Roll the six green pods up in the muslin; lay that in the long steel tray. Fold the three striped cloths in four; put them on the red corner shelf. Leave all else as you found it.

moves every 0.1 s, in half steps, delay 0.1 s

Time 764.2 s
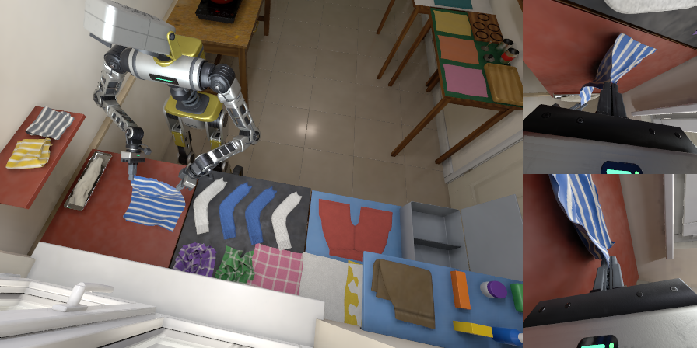C564 R356772372491551415484415450002e312745472 L412769360435572476504471404001e493753424

R506528532506494496500 L508532533498498498500
R508528531506496496500 L506532534
R508526529506496496500 L506532534498500498500
R506526530506494496500 L508532533498498496500
R506526532506494498500 L508532533
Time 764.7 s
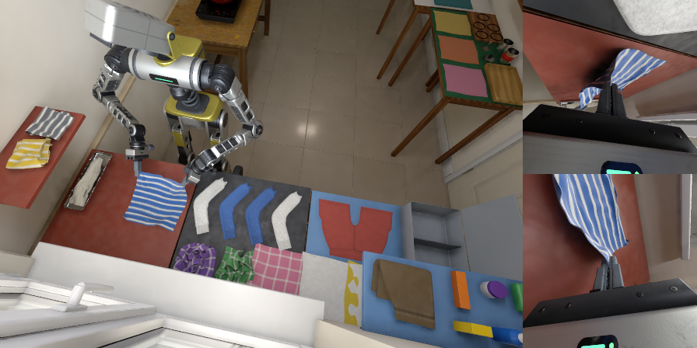C564 R358780380497556417483418445002e310743478 L414778369436572474504469405001e497754435

R506526532506496498500 L506530534498500498500
R508526531506496496500 L508530533498500498500
R508526533506496496500 L508530533500498498500
R509526535506496496500 L509530535500498498500
R506526534506496496500e491488513 L507528536498500498500
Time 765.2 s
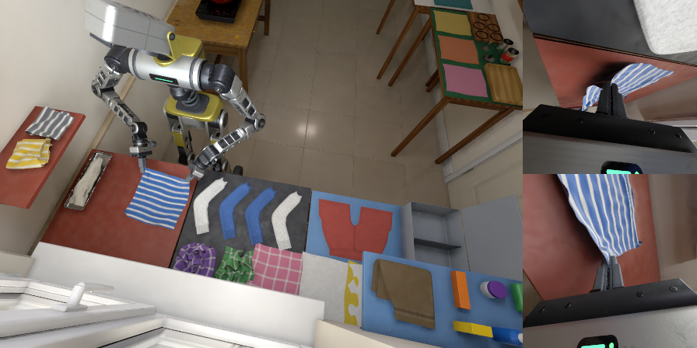C564 R360787389503560420482422440002e308741484 L416786378438574472505468405001e500753446

R508526533506496496500 L509528535498500496500
R506524532506496498500 L508528533e512490531
R506518526504496498500 L506522528e510490523
R503512518502496498500 L505516518e505494518
L503508508500498498500e503498510
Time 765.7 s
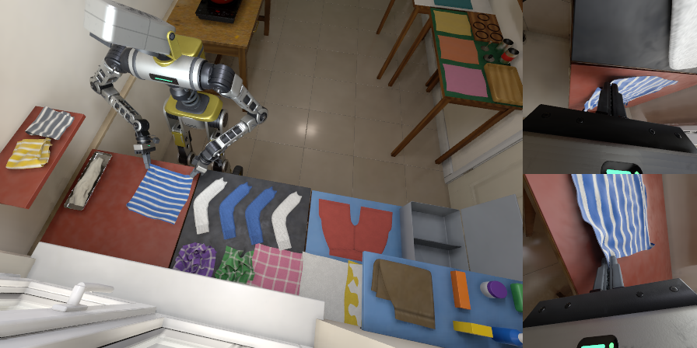C564 R362794398508564423482425436002e307738488 L418794388440574471505467406001e502751455

R500502502 L500502502
L500500500500500500500
hold
L500500500
R500500500500500500510 L500500500500500500510
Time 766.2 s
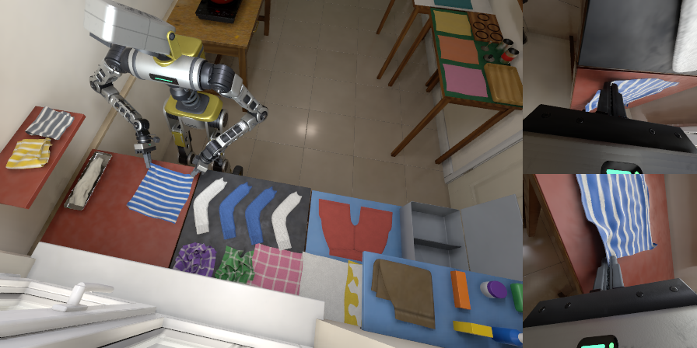C564 R362795399509564424482426436002e307738489 L418795389440575470505466406001e503751456

R500498500500500500505 L500498500500500500506
R500496502502500500504 L502496500500500500510
R500494502 L502494502
R498494504500500500508 L504492502500500500507
R493490511 L508488503
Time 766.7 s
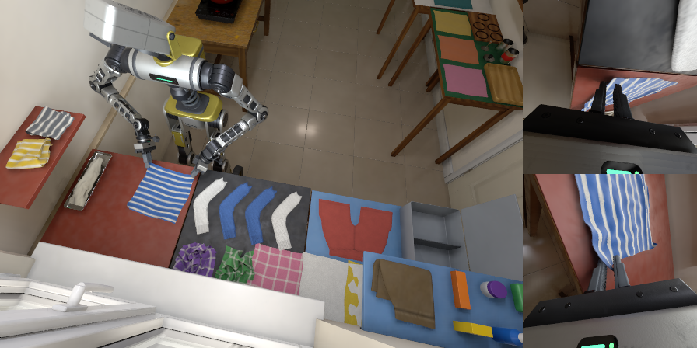C564 R362794399509564424482426435014e306737488 L419794389440575470505466406013e503750456

R489484517500500500504 L510484505500500500504
R488482521 L511480507
R488482521 L510480505
R489486517 L510484503
R493490511 L506490504
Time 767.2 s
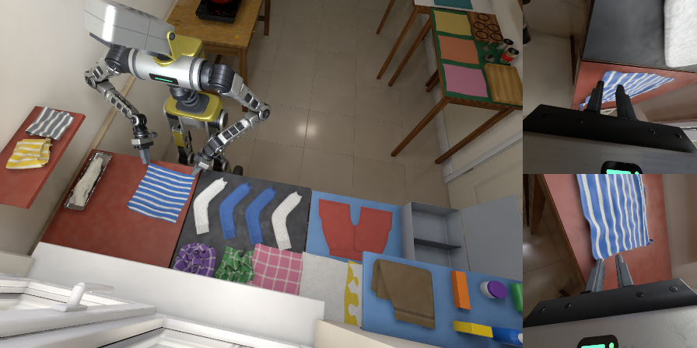C564 R359790404509564424482426435021e303732491 L421789390440575470505466406022e506748457

L502496502
hold
R500500502 L500500500
hold
R500500500500500500503 L500500498500502500503
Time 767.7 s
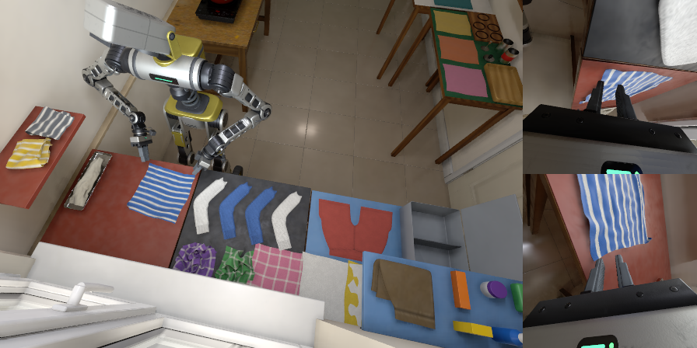C564 R358788406509564424482426435021e301730492 L422788391440575470505466406022e507748457

R500500496502502502500 L499498492498506494500
R501498492504504504503 L497496484495512488503
R503494490508506503500 L494492478493520484500
R503492488512506505503 L494490472493526480500
R503492488512506505500 L494490468492528479500
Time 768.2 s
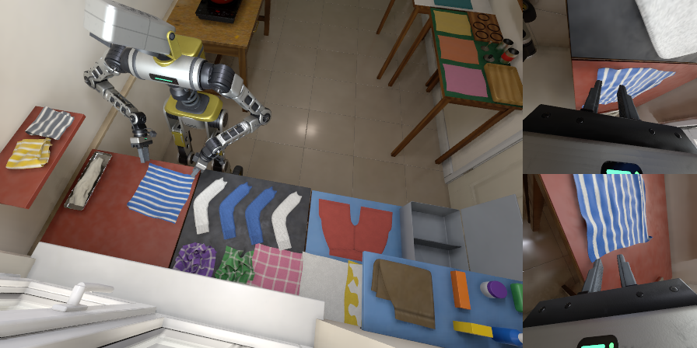C564 R359787404505568427482429432030e302732490 L421787387444579474490463408028e506749451

R503492488512506505503 L494490466492526479505
R503494486512508505500 L496490468492526479500
R503494486512508505503 L496490468490528479500
R501494486512506505500 L494492468490528479500
R501494484512506505500 L492492471493528480504
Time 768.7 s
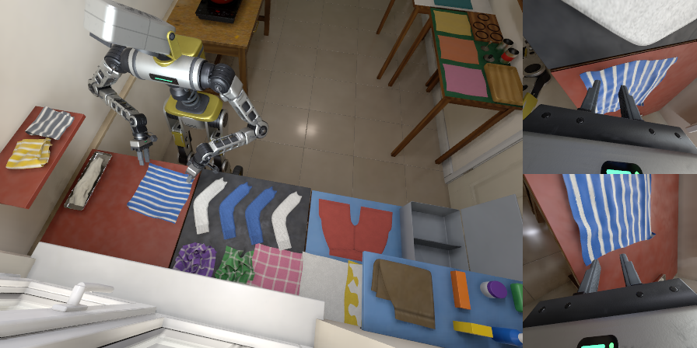C564 R359785400497576436481436425036e306738483 L420784378456588480459460418033e502750431

R501496486510504503500 L492496477493530484500
R501498488510502501503 L495498482493532488500
R499498490510500499500 L495498486495532488500
R499498488508500499500 L495498486495532488500
R499500488508502499500 L493500486493532488500
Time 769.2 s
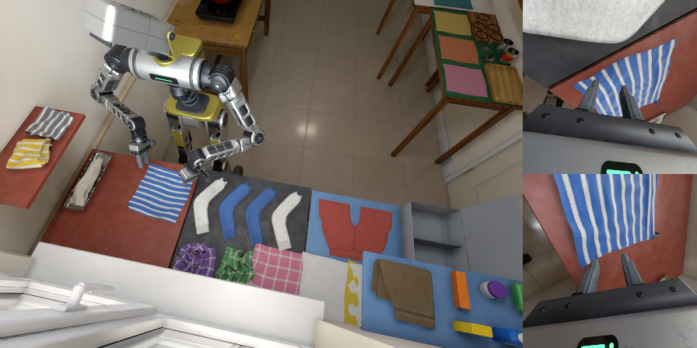C564 R360784397494582444480444420039e309742476 L418783372464592486432464437037e498748418

R499498488508502499500 L493500484493532488504
R499498488508500499500 L493500484495534488500
R499500486510500501504 L493500486495534490500
R497500486510500501500 L495502486493532490500
R499498488508500499500 L495502484493532488500
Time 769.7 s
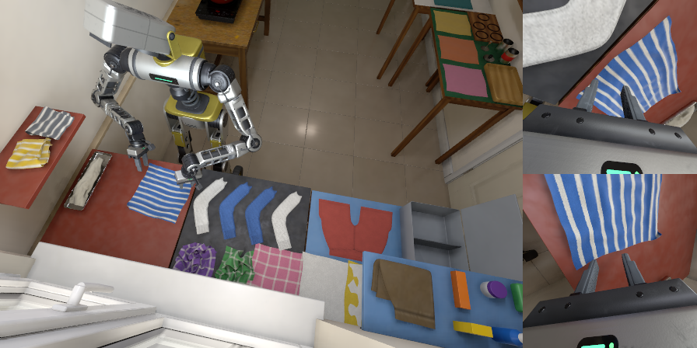C564 R359784393494587451479451415043e310744470 L416783368470595492412469464041e495745409

R499498488508502499500 L493500484495534488500
R499500486510502499500 L493500484495534488504
R497500486510500499500 L495500486493532488500
R497500488508500499504 L495502486493532490500
R499500488508502499500 L495502486493532490500e488482473
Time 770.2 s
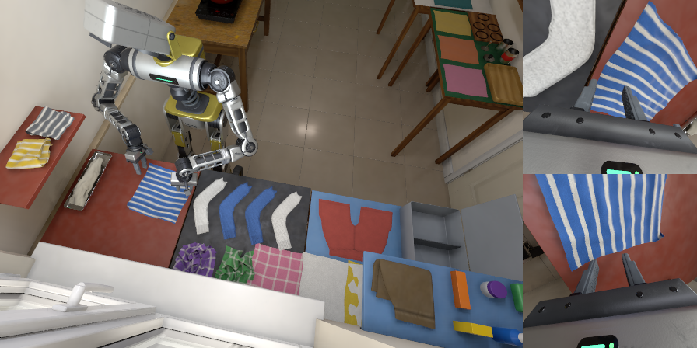C564 R359784389494591459479458412043e312745464 L415784364478597494402478496045e490742401

R499502488510502499504 L495502488495532488500
R497502486510500499500 L497504488495534488500
R497502488508500499500 L495504490493534488503
R499502490508500499500 L495504492495534492500
R499502490508500499500 L498504494498534496500
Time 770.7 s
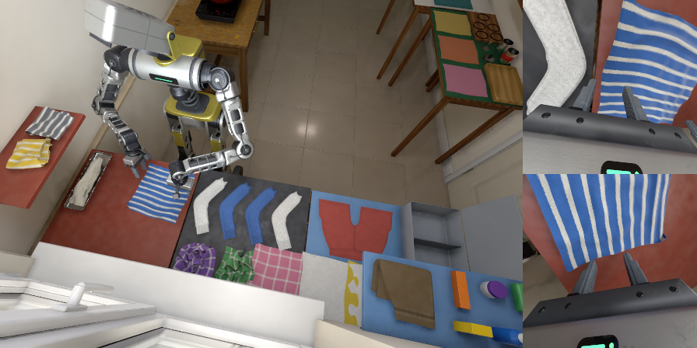C564 R358785386494594467478466409048e314745458 L413785361487599494405489529048e486738395

R497502490508502499500 L498504496498534496500
R499504490508502497500 L498502496498534496500
R499504490508500497500 L496502498500536498500
R499504492508500499500 L498504498500536498500
R499504492506502500500 L500506498500534496500
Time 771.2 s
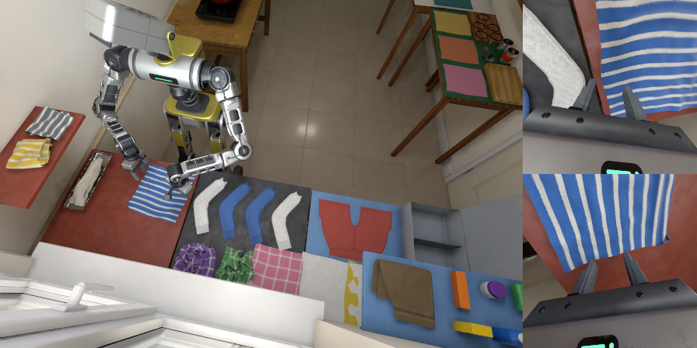C564 R358786383495597474477474406048e316745453 L413786360488599497420492559048e485735392

R497504490506502498500 L498504498498534496500
R497504490508500497500 L498504498498536496500
R499506492508500499500 L498504498500536496500
R499506492508500499500 L498504498500534498500
R497506492508500497500 L498506500500534498500
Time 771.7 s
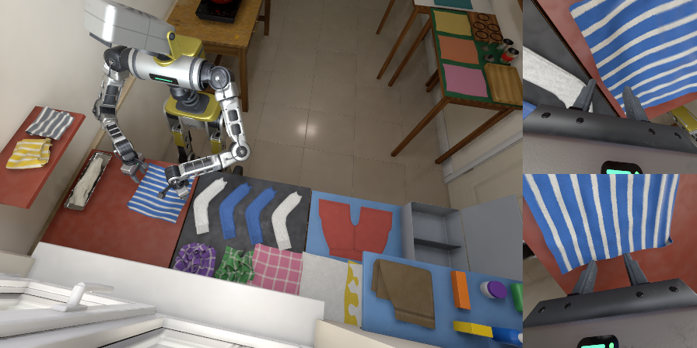C564 R358787381496598481476481405048e318745449 L412787359491600499444496583048e483733389

R497504490508502497500 L498506500498536496500
R499504490508502499503 L498504498498536496503
R499504492508500499500 L500504498498534496500
R497506492508500497500 L500506500500534496500
R497506490506502498500 L498506500500534498500
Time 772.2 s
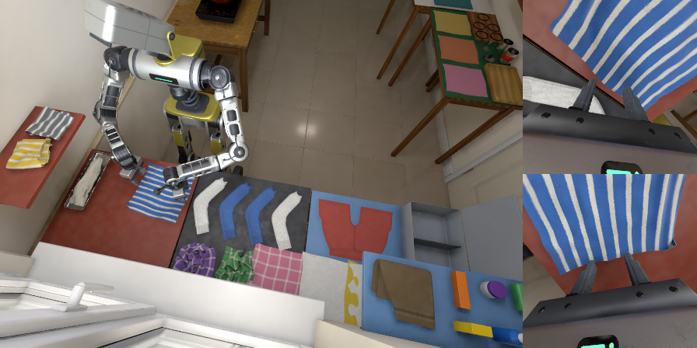C564 R357788379498599489475489404051e320745445 L412788359495600500475498597048e481731387

R499506490506500500500 L498506498498536498500
R499504492508500499500 L500506498498536496500
R497504492508502497500 L500504498500534496500
R497506492508502497500 L498504498500534496500
R499506492508500499500 L498504498498534498500
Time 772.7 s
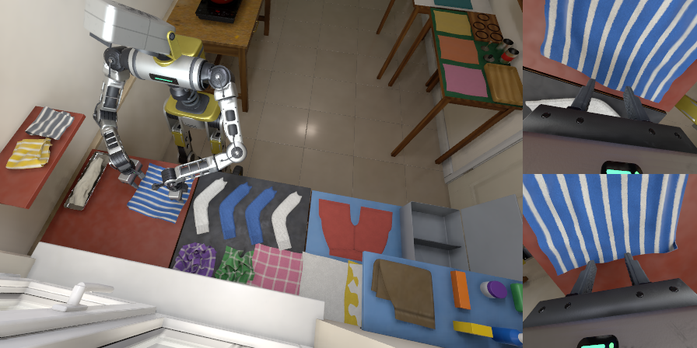C564 R356790376500600496473496404051e322744441 L412790359498600501509499600051e480729385

R500504494506500500500 L498506500500528498500
R498502496 L500504500500518498500
hold
R500500498 L500500500500502500500
hold
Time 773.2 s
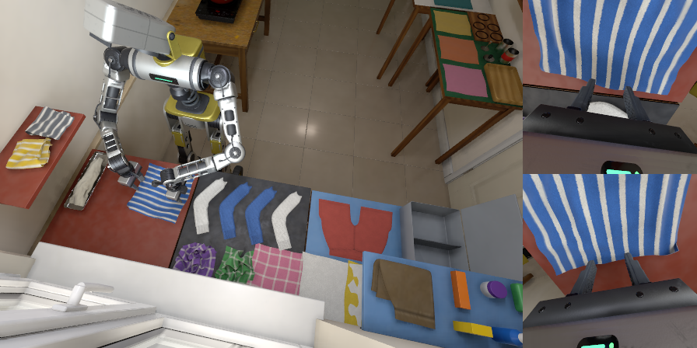C564 R356791375500600500473500404051e323743439 L411791359500600501527500596051e478729384

R500500500502500500500
hold
hold
R502506500 L500504500
R502512498 L500512500
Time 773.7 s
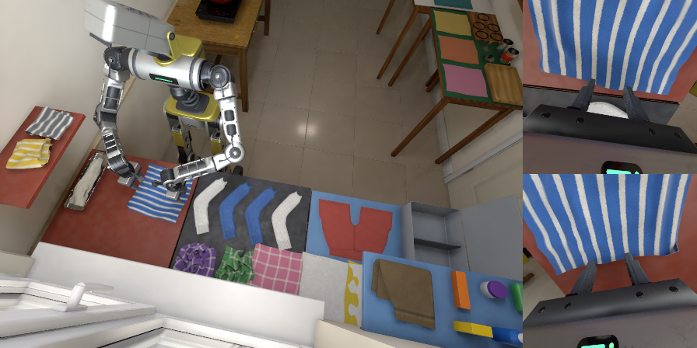C564 R356791375500600500473500404051e323743438 L411791359500600501527499596051e478728384

R500518498 L500518500
R500522500 L502522500
R500518500 L500518500
R500512498 L500512500
L500506500
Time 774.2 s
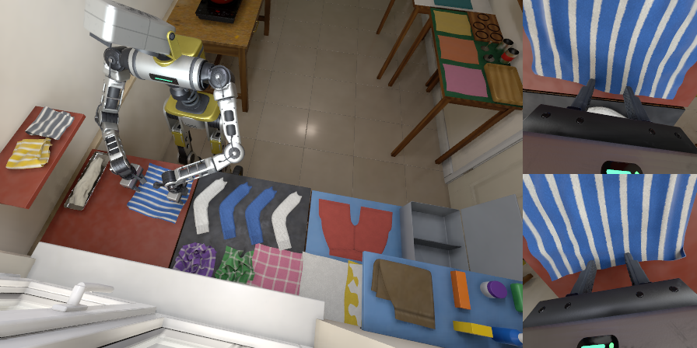C564 R356795374500600500473500404051e324744439 L411795359500600501527499596051e478730385

R500502500
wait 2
R500504500 L500504500
R500512500 L500510500
R500514500 L500510500
R500508500
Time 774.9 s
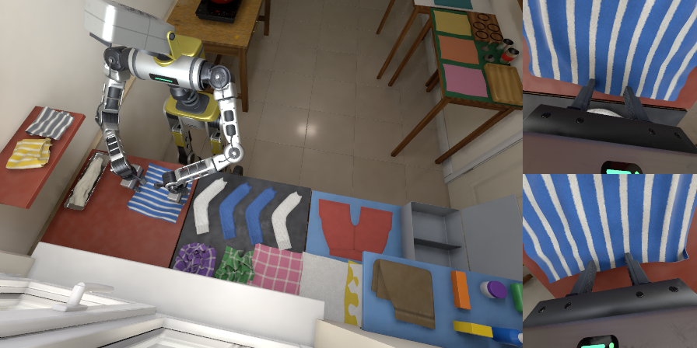C564 R356797374500600501473500404051e324744439 L411797359500600501527499596051e477731386

R500506500
L500502500
L500504500
R500508500 L500506500
R500508500500500500493 L500504500500500500493
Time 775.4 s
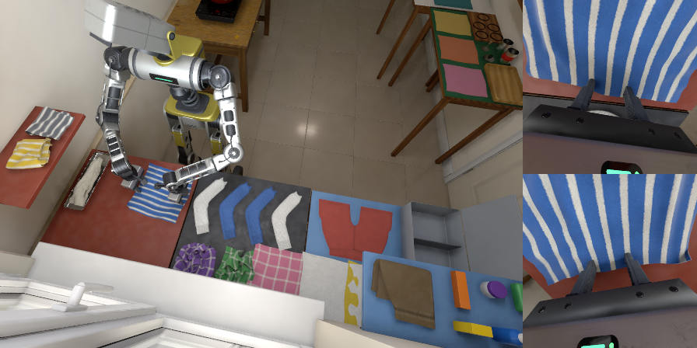C564 R356798374500600500473500404051e325745439 L411798359500600501527500596051e477731386

R500506502 L500504500
hold
L500506500
R498508500500500500496 L500506500500500500495
hold
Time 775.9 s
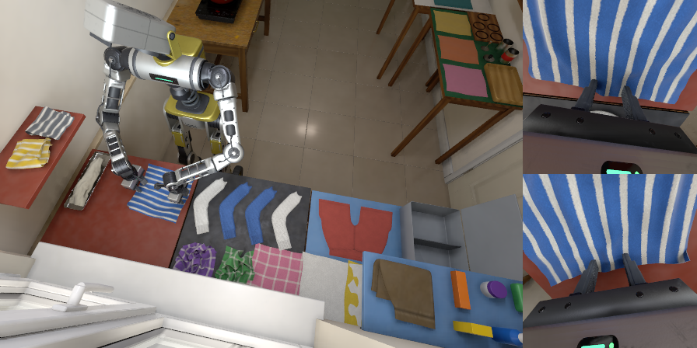C564 R357798374500600500473500404041e325745439 L411798359499600500527500596040e477731386

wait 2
R498508502502500500494 L500506500500500500495
hold
R500506500500500500500
hold
R498508502500500500495 L502504500500500500494
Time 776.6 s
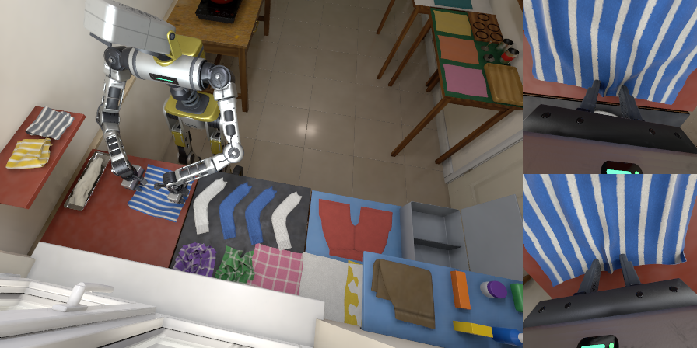C564 R357798374500600500473500404035e325745439 L411798359499600500527500596035e477731386

hold
L502506500
hold
R498508500502500500494 L502506500502500498495
hold
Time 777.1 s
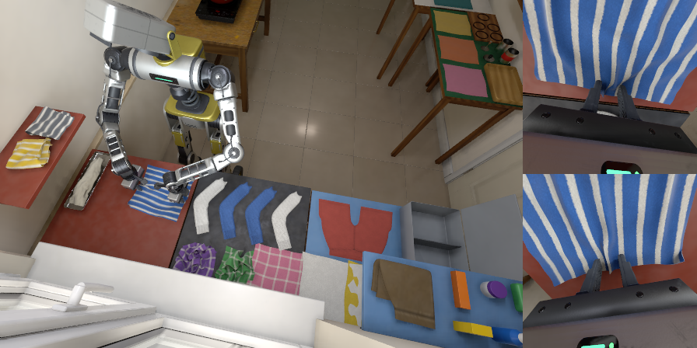C564 R357798374500600500473500404025e325745439 L411798359499600500527500596025e477731386

L502506500500500500500
hold
R500508502500500500495 L502506500500500500494
hold
hold
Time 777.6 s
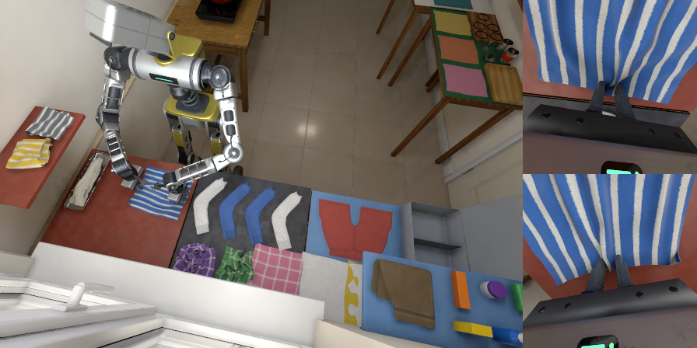C564 R357798374500600500473500404020e325745439 L411798358499600500527500596019e477731386

hold
R498508502502500500494 L502508502502500498495
hold
L502506500500500500500
hold
R498508502500500500495 L502506502500500500495
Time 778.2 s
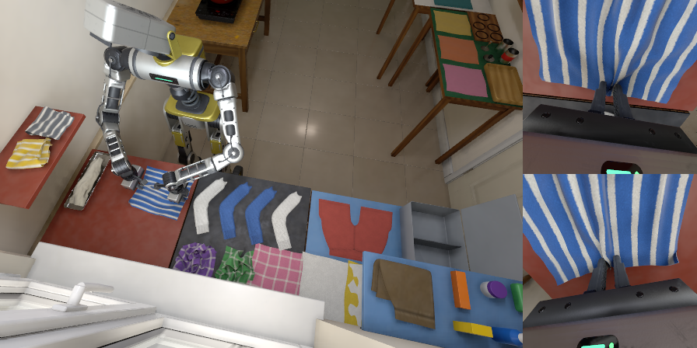C564 R357798374500600500474500404014e325745439 L411798358499600500528500596014e477731386

hold
hold
hold
R498508502502500500497 L502506500502500498497
hold
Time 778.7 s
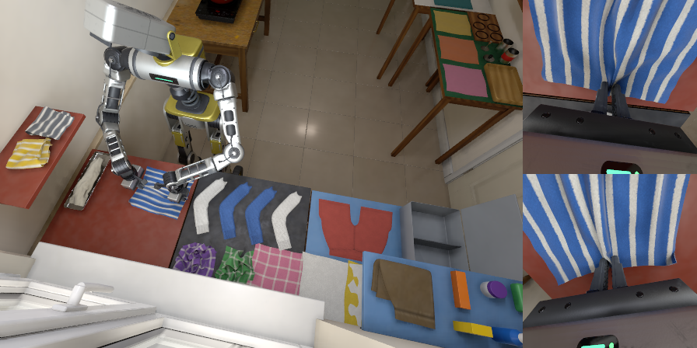C564 R357798374500600500474500404003e325745439 L411798358499600500528500596004e477731386

R498510502500500500504 L500506502500500500504
hold
R498508502502500500495 L502506500502498500495
L502508500
hold
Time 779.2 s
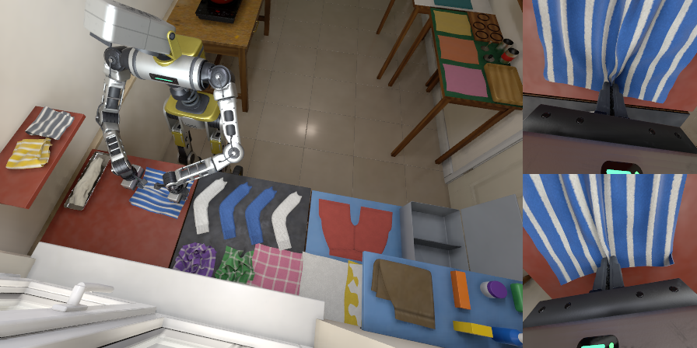C564 R357798374500600500474500404003e324745439 L411798358499600500527500596003e477731386

hold
L502506502
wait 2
R498498500498502502500 L502496502498500500500
R498486500 L502484502
R498470500496500502500 L502468500496500500500
R498458498492500503500 L500458498492500501500
